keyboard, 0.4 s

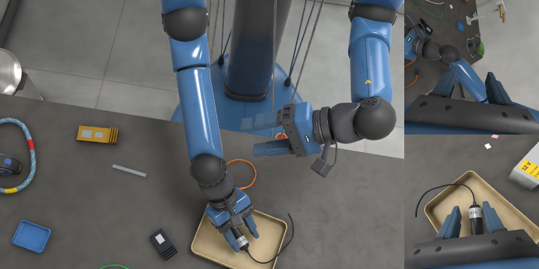R 104 1198 202, 39 74 -55, -82 0 -58, 46. L 103 908 348, -89 45 1, -40 -81 42, 60. Base. Camera 1240, 0 93 36, 100 0 0

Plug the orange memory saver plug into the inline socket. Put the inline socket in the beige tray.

R> a14 r65 w20 z14 L> a1
